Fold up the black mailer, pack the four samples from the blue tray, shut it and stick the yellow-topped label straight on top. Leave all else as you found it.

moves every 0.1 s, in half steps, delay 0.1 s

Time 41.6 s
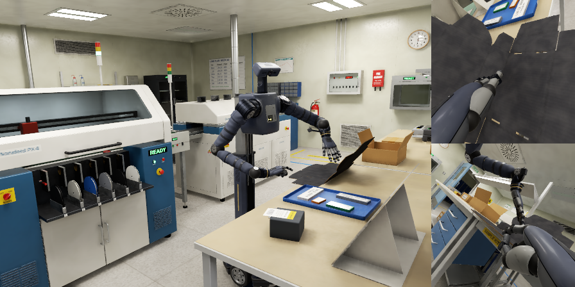C511 R611656733571569514567427513000t532578594i529609621m505540564r490537559l478537555e503611764 L677628744498599514488486598028t556396574i526359600m505347602r482355598l460375583e696583838

Li500501500
L502500501i500497496
hold
Li501497496
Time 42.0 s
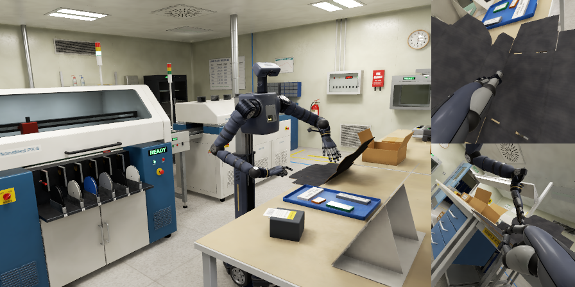C511 R611656733571569514567427513000t532578594i529609621m505540564r490537559l478537555e502611764 L677628744498599514488486598027t556396574i526361602m505347602r482355598l460375583e696583838

Lt500502503i501499499m500508508r500501502
Lt499509510i502508508m500549525r501523517l501510510
Lt493516516i503517514m500597506r505578518l507547522
Lt484520515i503520515m501597456r508602478l515580499
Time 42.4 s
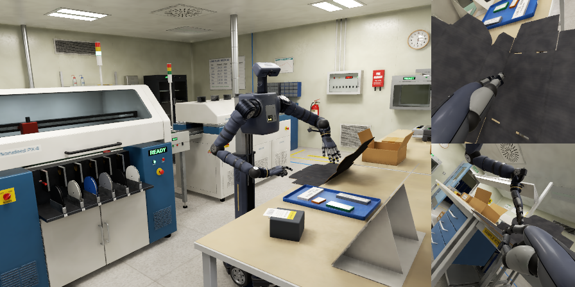C511 R611656733571569514567427513000t532578594i529609621m505540564r490537559l478537555e502611764 L677628744498599514488486598014t554402582i528364606m504382624r483372612l461383591e696583838

Lt480517511i501516510m501555439r506573442l516571462
Lt487509504i500511506r503525447l519532455
Lt494503499i499507503l505504472
Lt498502500i499505502m500500496l500500491
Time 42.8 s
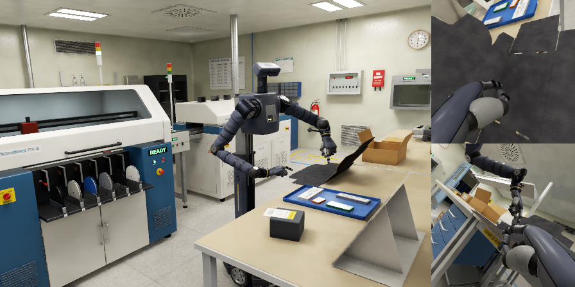C511 R611656733571569514567427513000t532578594i529609621m505540564r490537559l478537555e502611764 L677628744498599514488486598000t534420595i529385620m505460567r490463562l478463562e696583838

R501502503501502498500 L501504498500504500500i500504501r500500498
R510520517501508494500e507500514 L508518486496528500500t500502501l500500498
R518540529501514492500e517504522 L516536472493554501500t500501500i500501500
R525546524501514494500e530510526 L520542463490564502500
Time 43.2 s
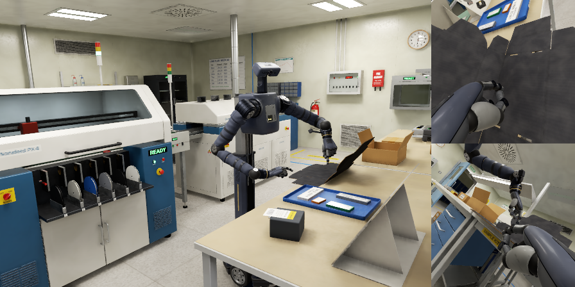C511 R612659736574566511566425510000t532578594i529609621m505540564r490537559l478537555e503611765 L678631742500599512503488599000t533422595i529390621m505460564r490463559l478463556e696582838

R528544512500510496500e539516521 L519542460490562502500
R528540501 L514544467491548501500
R527536492 L506546476493530501500
R530524480 L499544487497514501500
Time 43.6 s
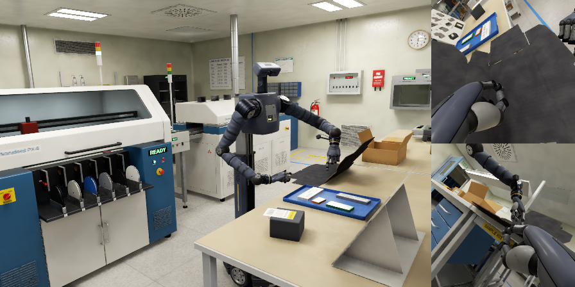C511 R618668737577564507564423505000t532578594i529609621m505540564r490537559l478537555e511615769 L682640734502600506542494590000t533422594i529390621m505460564r490463559l478463555e696584831

R531506474 L496538494
R521472481 L498522499
R508444491
R504430491499496506500
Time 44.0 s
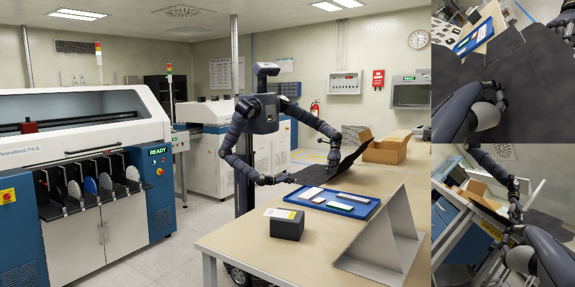C511 R624666734576564507564423506000t532578594i529609621m505540564r490537559l478537555e516618765 L681645732501600502546497589000t533422594i529389621m505460564r490463559l478463555e694587829

R509426484500494511500e452488445 Li499501501
R520426478500496511500i500502499e461492423
R530432471500498511500i500504499l500500499e474496408 Li501504502
R536444467497498516500i500505498e493500399 Li502506503
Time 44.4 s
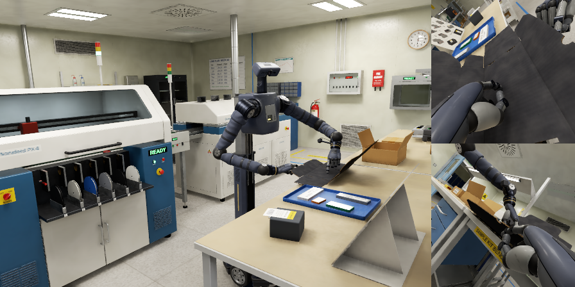C511 R626650730571570508569428508000t532578594i529607622m505540564r490537559l478537555e506615755 L682645732501600501545499589000t533422594i526385619m505460564r490463559l478463555e694587830

R541456461498498521500l500501500e515508413 Li502507503
R542466457496500529500i499503499e545522450 Li503508503
R543478455495500537500i498506498
R541488454495502542500 Li504509503
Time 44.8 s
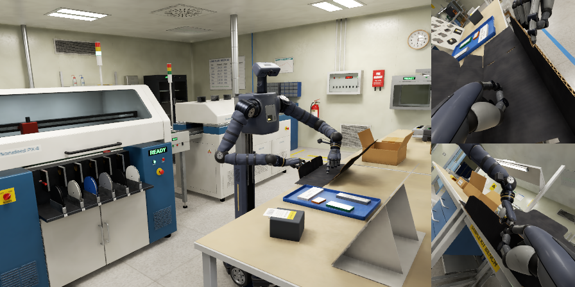C511 R633642723557582508581442511000t532578594i531605623m505540564r490537558l478538554e509617738 L681645731501600502545498589000t533422594i526386620m505460564r490463559l478463555e694587830

R538496457495504543500i497508497 Li504510504
R527500468497504533500i496508497 Li504511504
R512502481499504517500i496507498l500499500 Li504511504
R489498506500504504500i496504499 Li504511504
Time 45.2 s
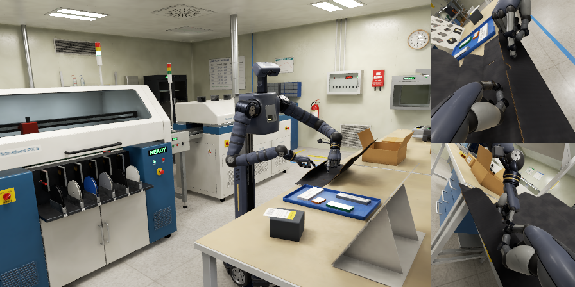C511 R639641716535593505593464512000t532578594i530612620m505540564r490537558l478538554e526623733 L682645731501600502545498590000t533422594i527386620m505460564r490463559l478463555e694587829

R464488533501508498500i496502499 Li504512504
R450488546500508500500i498501499e451490564 Li504512504
R447500547499506506500i499499500 Li504512504
R444510524495502513500i500498501 Li504513504
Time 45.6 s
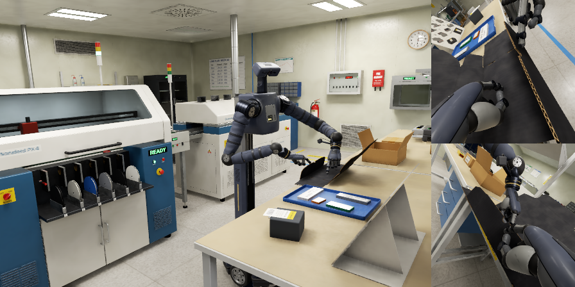C511 R631638723536593503593464508000t532578594i527616619m505540564r490537558l478537554e520622740 L681645731501600502544498590000t533422594i529388621m505460564r490463559l478463555e694587829

R435514490488496517500i500497501
R427514456483492519500i501495502 Li501512503
R424514433479488519500i502496502e445464440
R446510442483490514500 Li500513503
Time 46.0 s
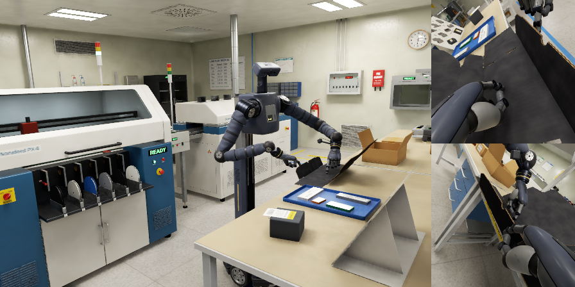C511 R615641718524597494596477514000t532578594i527611621m505540564r490537558l478537554e508617739 L681645731501600502545498589000t533422594i531389621m505460564r490463559l478463555e694587829

R479502474
Li500512504
Li500513504
Li499513504
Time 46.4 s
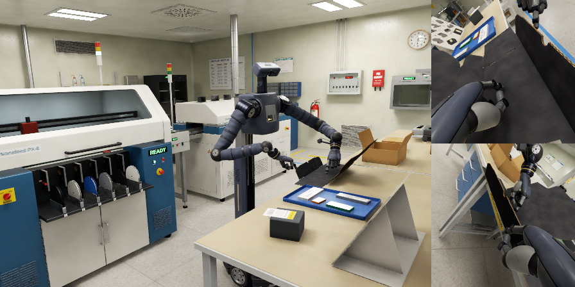C511 R610642713520597489597482518000t532578594i529610622m505540564r490537558l478537554e503613733 L681645731501600501545498589000t533422594i530390621m505460564r490463559l478463555e694587829

R482498477502494501500 Li499513504
R455492442506486501500e456450436
R440488416509482499500e448432419
R437484408509482499500e456430425 Li499514504
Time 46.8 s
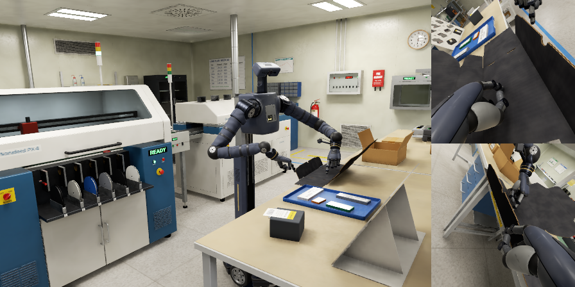C511 R604641705520598494595482525000t532578594i529610622m505540564r490537558l478537554e499608726 L681645731501600502545498589000t533422594i530389621m505460564r490463559l478463555e694587829

R470484402507482503500
R517486394507482509500 L501516509i499513504
R554488393507486514500
R575492401505490515500e611518413
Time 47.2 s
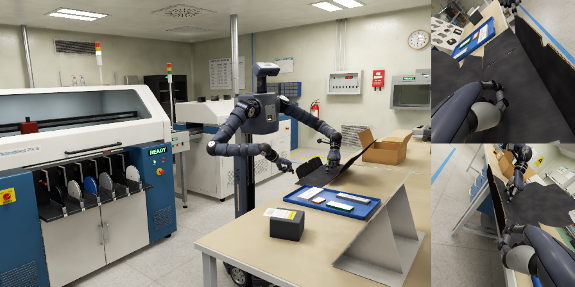C511 R600638683517599502592484536000t532578594i529610622m505540564r490537558l478537554e498598706 L681645731501600502545498589000t533422594i529390621m505460564r490463559l478463555e694587829

R584496414501492513500e626526434
R591496424497494512500e628516444
R597498426495496511500
R600500428494496508500
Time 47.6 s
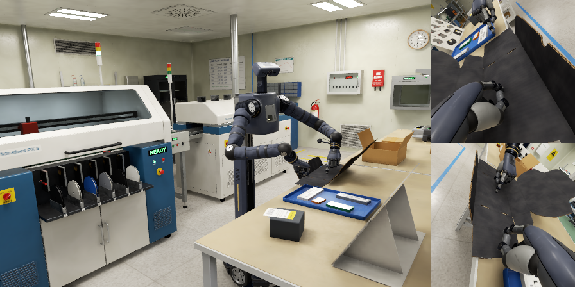C511 R619637664506600503591493542000t532578594i529610622m505540564r490537558l478537554e524601690 L681645731501600501545498589000t533422594i529390621m505460564r490463559l478463555e694587829

R593506435494498508500
R574518449495498507500
R550532465496498505500
R524542484
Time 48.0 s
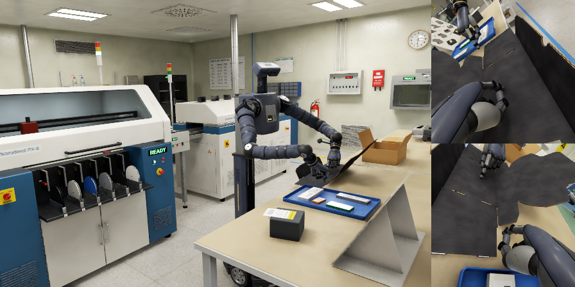C511 R636640651500600501590500544000t532578594i529610622m505540564r490537558l478537554e551598682 L681645731501600501545499589000t533422594i529390621m505460564r490463559l478463555e694587829

R502540501
R486522512 Li499512504
R480504516
R477504518i501500500
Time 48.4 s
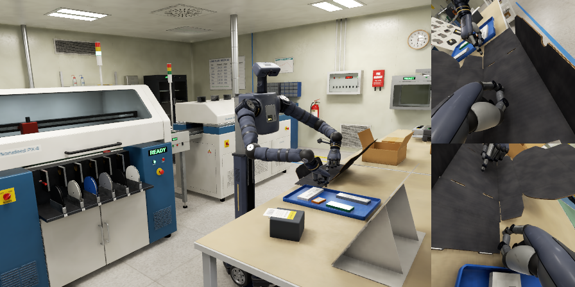C511 R636646652500600500590500544000t532578594i528611621m505540564r490537558l478537554e554599683 L681645731501600501545498589000t533422594i529390622m505460564r490463559l478463555e694587829

R487494510 Li499512503
R503474497500500500500
R514468488 Li498511503
R510482491i500499500
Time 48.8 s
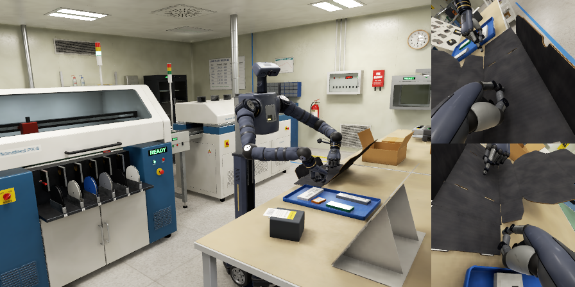C511 R634642653500600500590500544000t532578594i529611621m505540564r490537558l478537554e550600684 L681645731501600501545499589000t533422594i529391622m505460564r490463559l478463555e694587829

R505496498
hold
Li498510503
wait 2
R503502497
hold
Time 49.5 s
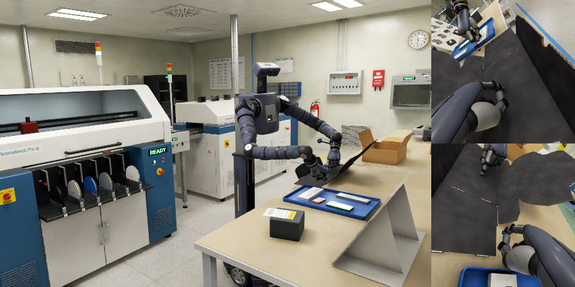C511 R635641652500600500590500544000t532578594i529610621m505540564r490537558l478537554e551599683 L681645731500600501546499589000t533422594i529391622m505460564r490463559l478463555e694587829

hold
hold
R504512495 Li498509502
R505524493500502500500
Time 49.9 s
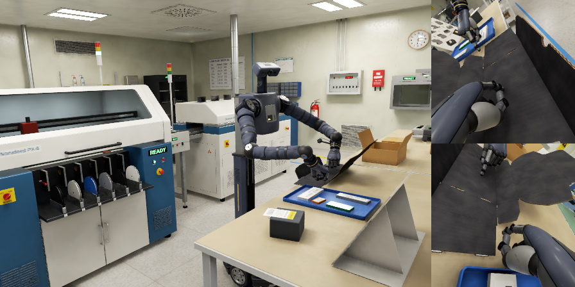C511 R635641652500600500590500544000t532578594i529610621m505540564r490537558l478537554e551599683 L681645731500600501546499589000t533422594i529391622m505460564r490463559l478463555e694587829

R503526497
R499522502 Li498510503
R492514508 Li498511503
R486506512
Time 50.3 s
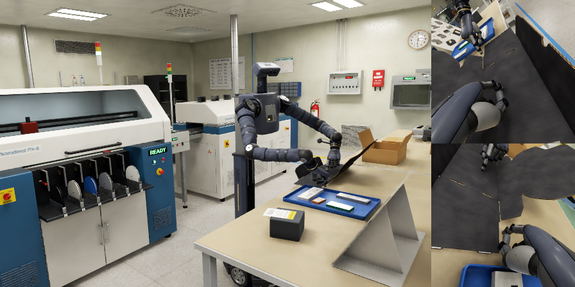C511 R635646652500600500590500543000t532578594i529611621m505540564r490537558l478537554e552600684 L681645731500600502546498589000t533422594i529390621m505460564r490463559l478463555e694587829

R481502514
R481502514i500498501 Li499510504
R489504511
R498502504i502496501 Li498510504
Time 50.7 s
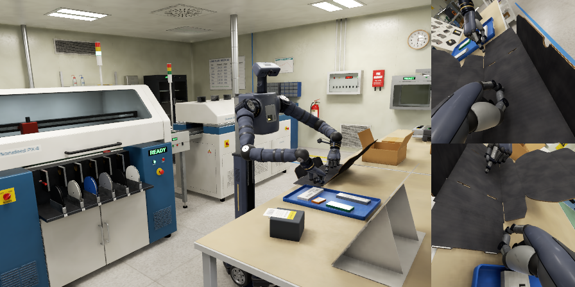C511 R632646654501600500590499543000t532578594i527612620m505540564r490537558l478537554e547601685 L681645732500600502546498589000t533422594i529391622m505460564r490463559l478463555e694587829

R509486493 Li498509503
R516470487i503496501
R514474488i501499501
Ri500501500 Li497508502
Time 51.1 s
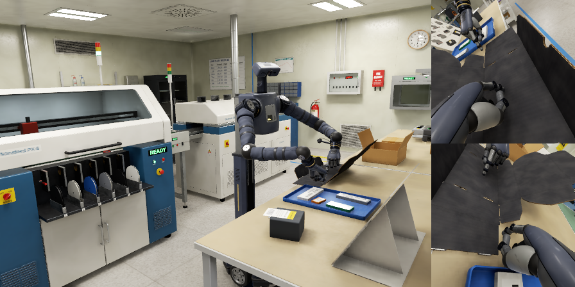C511 R633641653500600500590500543000t532578594i529608621m505540564r490537558l478537554e548600684 L681645732500600501546499589000t533422594i529391622m505460564r490463559l478463555e694587829

hold
hold
R544506495
R581514498500498500500
R575530517 Li498507502
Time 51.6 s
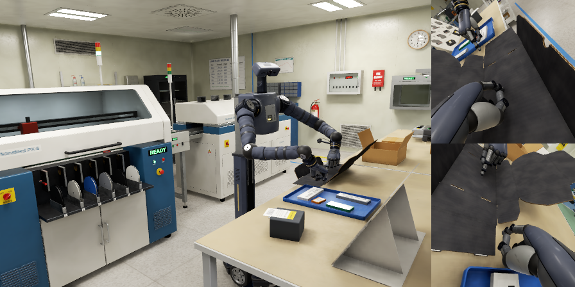C511 R637641653500600500590500543000t532578594i529609621m505540564r490537558l478537554e552599683 L680645732501600502546498589000t533422594i528391622m505460564r490463559l478463555e694587829

R545538537
R505512545495502496500
R474484550492506492500
R462470558495518491500
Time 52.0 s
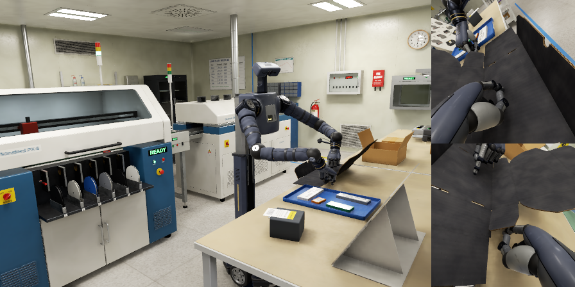C511 R647646659502600499590499543000t532578594i528610621m505540564r490537558l478537554e559601686 L681645732500600501546499589000t533422594i529391621m505460564r490463559l478463555e694587829

R465466568502532490500
R479470580508546492500i500501500
R493476588509556495500
R510486589508562497500e486550568 Li498506502
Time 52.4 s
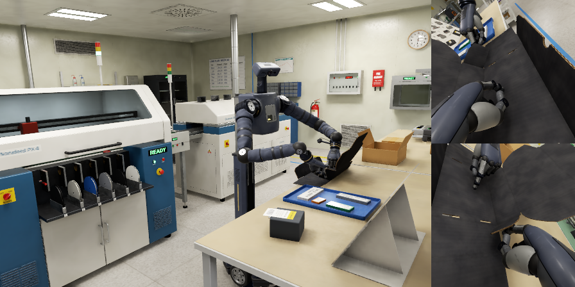C511 R640639674508600498598493521000t532578594i529610621m505540564r490537558l478537554e541608692 L681645732500600501546499589000t533422594i528391621m505460564r490463559l478463555e694587829

R525492584506566501500e522558581
R539500577505568504500e556554589
R552508568501564507500i502501499
R558514557501556507500e587528572
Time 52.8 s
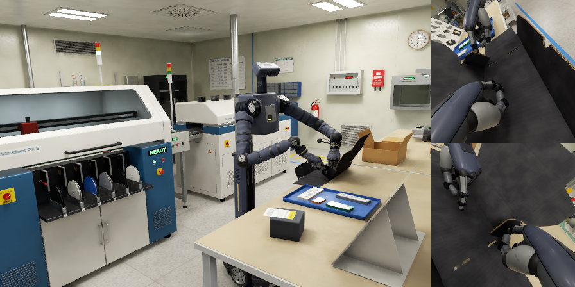C511 R644637692508600499596492472000t533578594i528610622m505540564r490537558l478537554e544619709 L681645732500600502546498589000t533422594i528391621m505460564r490463559l478463555e694587829

R554514541502544505500e572510535 Li498506503
R507500503499514502500e511496489
R452486464498486499500 Li498506503
R427488432498470495500 Li498505502
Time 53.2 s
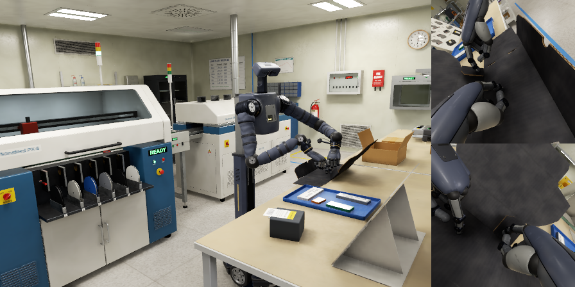C511 R652638700504600497583495445000t533578594i529610621m505540564r490537558l478537554e555622717 L681645732500600501546499589000t533422594i529390622m505460564r490463559l478463555e694587829

R425498420498464495500
R416502432500458500500i499500500
R403504452501454507500 Li499505501
R396506464502452512500 Li498504501
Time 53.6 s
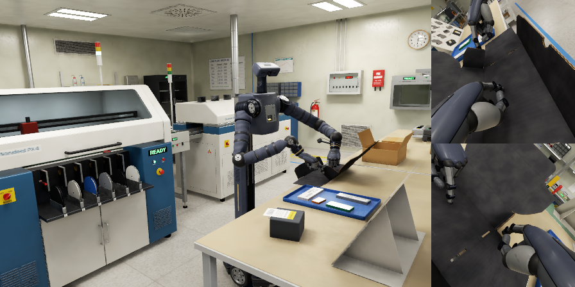C511 R634636686507600497595492468000t533578594i529610621m505540564r490537558l478537554e533615704 L681645732500600502546498589000t533422594i529391622m505460564r490463559l478463555e694587829

R395506471502452512500
R400510486499452506500 Li498506502
R407516504496452500500
R420522529488456488500e408432517
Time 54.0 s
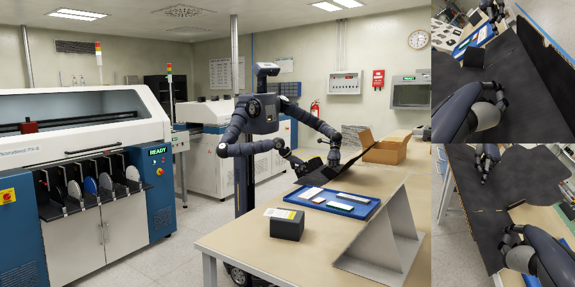C511 R611637681501600498600499504000t533578594i529610621m505540564r490537558l478537554e510597694 L681645732500600502546498589000t533422594i529391622m505460564r490463559l478463555e694587829

R438526548483462478500e416448538 Li498505501
R475530559483474478500
R514530554483486484500
R547518528489496491500 Li499506502
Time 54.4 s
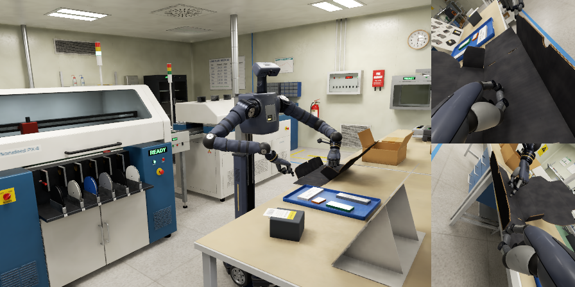C511 R599642690516598488594488532000t533578594i529610621m505540564r490537558l478537554e493586700 L681645732501600502546498589000t533422594i528391621m505460564r490463559l478463555e694587829

R564502499496498498500 Li499505502
R571488476508490508500e577542461
R576478465515478515500e604534440 Li499507503
R583474472520464519500e636542445 Li499506503
